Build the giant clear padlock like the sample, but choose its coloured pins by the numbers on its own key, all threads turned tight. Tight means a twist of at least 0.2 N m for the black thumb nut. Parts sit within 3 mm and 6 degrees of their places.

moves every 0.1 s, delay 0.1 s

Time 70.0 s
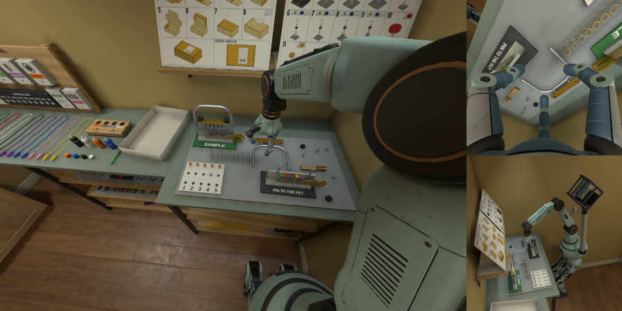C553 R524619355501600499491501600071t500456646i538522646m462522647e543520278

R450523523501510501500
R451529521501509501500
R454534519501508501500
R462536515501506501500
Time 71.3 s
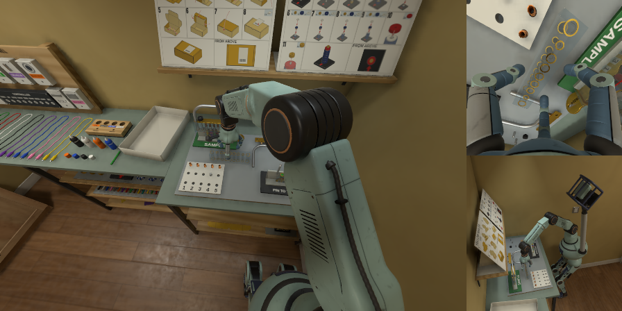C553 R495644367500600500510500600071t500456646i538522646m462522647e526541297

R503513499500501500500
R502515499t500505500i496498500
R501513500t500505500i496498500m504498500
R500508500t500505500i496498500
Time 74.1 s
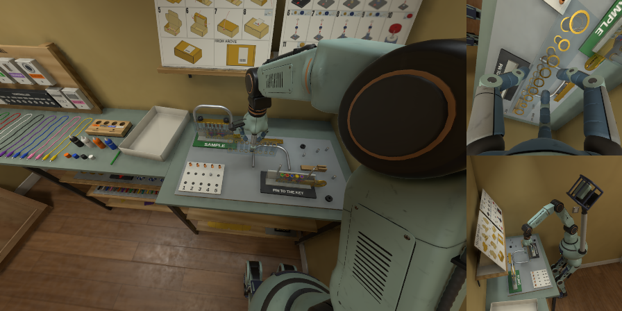C553 R524614351499600500511500599047t500465647i526516645m476516646e545516272

R554481471499501499500
R553486471
R552490472
R545494476
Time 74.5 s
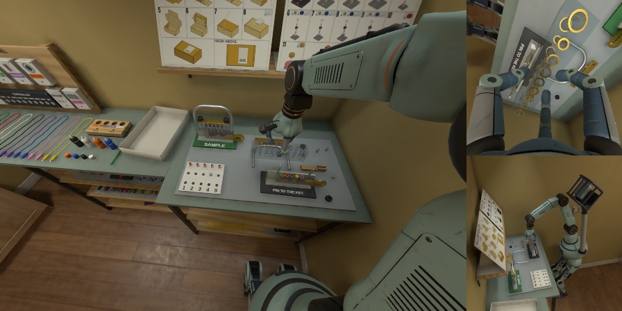C553 R544607340499600501512500599045t500465647i524516645m478517645e551510260

R536498481i496494498m505491497
R522503489
R510506495
R503505499
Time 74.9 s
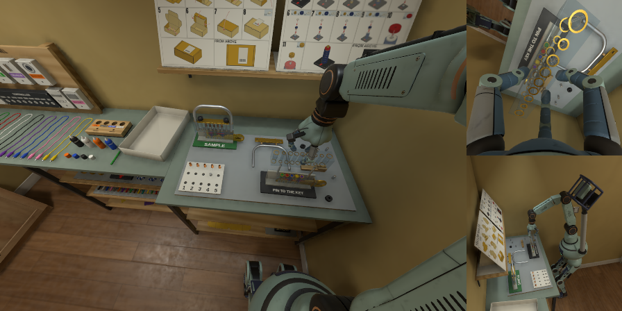C553 R559607332499600500512500599045t500465647i523516645m478516645e554508253

R500501500
hold
hold
hold
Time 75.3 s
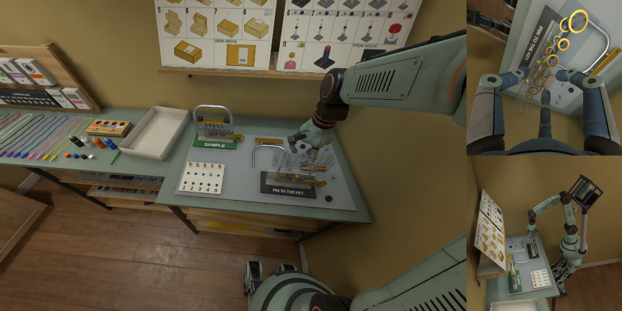C553 R560608332500600500512500599045t500465647i523516645m478516645e554508253

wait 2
R501500500i497493498m505490497
R502502501499501502500
R502503502498501502500
R502503502
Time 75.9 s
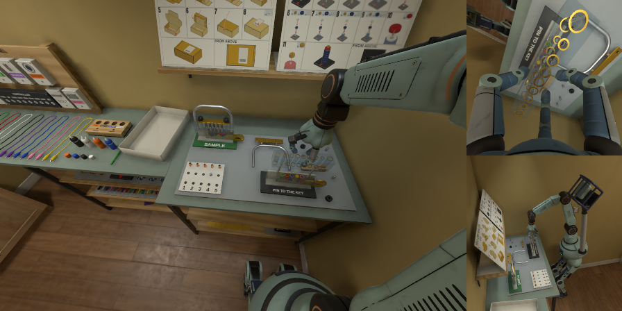C553 R561609332498600499513502599045t500465647i524516645m478516645e554508255

R501503500499500501500
R500504499
R499504500
R499504500m504490498
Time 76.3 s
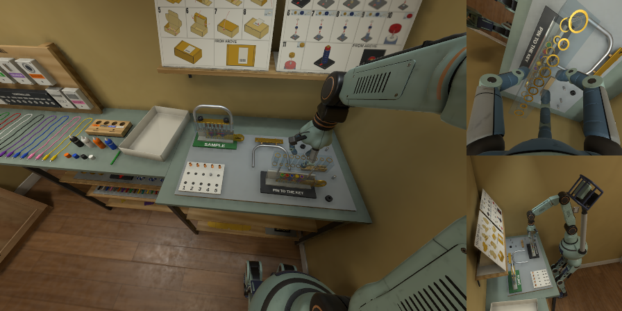C553 R561611332497600498513503599045t500465647i524516645m478516645e554509256

R500502500
hold
hold
hold
R500507500i498493499
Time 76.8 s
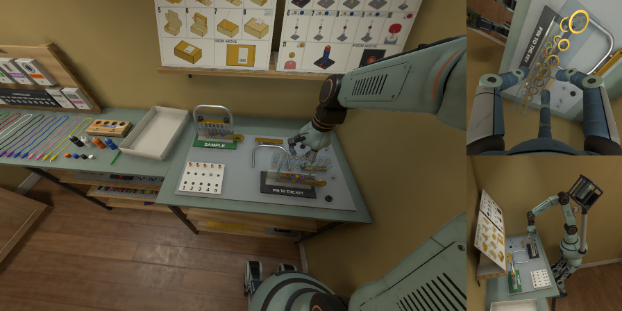C553 R561612332497600498513503599045t500465647i523516645m477516645e554509257

R500516500
R500522500
R500524500
R500523500
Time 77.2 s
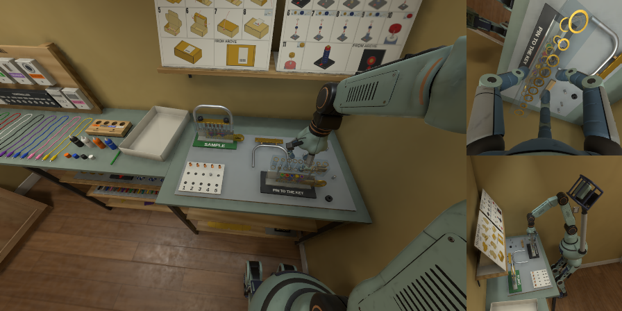C553 R561620332497600498513503599045t500465647i524516645m477516645e555511262

R500520500
R500515499
R500509500
R500503500
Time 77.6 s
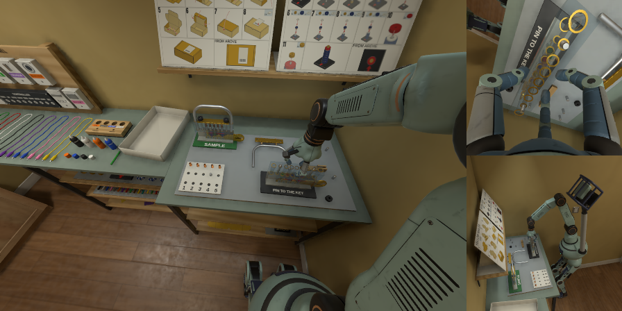C553 R561629332497600498513503599045t500465647i524516645m477516645e555512265

hold
hold
R500499500
Ri499493498m503491497
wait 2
R500500500t500508498i499496499m502495499
Rt500501500i500499500m500499500
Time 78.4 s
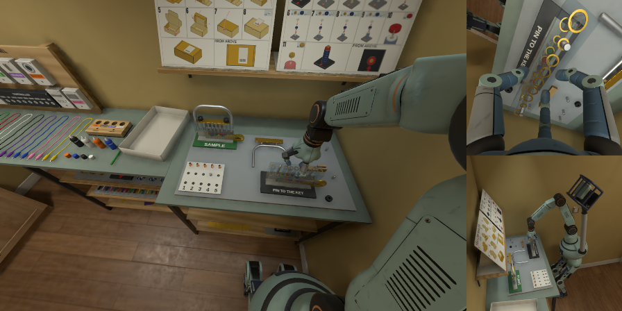C553 R561629332497600498513503599045t500464647i524515645m477516645e555512265

Rt500498500i501501500m498501500
Rt500496500i503502500m497502500
Rt500493500i509504501m490505501
Ri511504501m488505501
Rt500499499i508503501m491503501
hold
